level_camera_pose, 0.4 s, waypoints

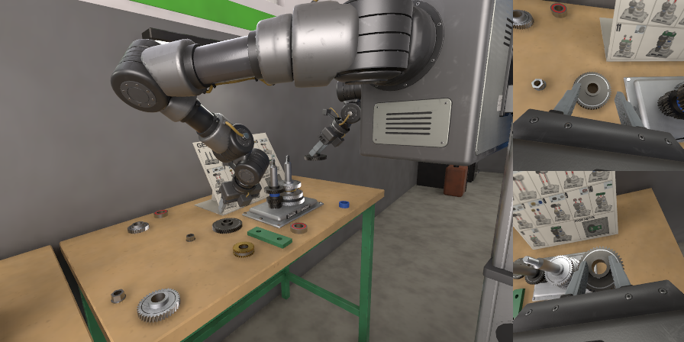R 225 159 1003, -54 70 47, 65 0 76, 38. L -93 278 764, -36 71 60, 86 1 51, 62. Base. Camera 358, -1 22 98, 100 6 0
R556540501446570547565500576038 L477570441464571560586501551062 B500500500

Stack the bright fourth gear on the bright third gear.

R529525476439570536551500586000 L440577424448568551570500571062
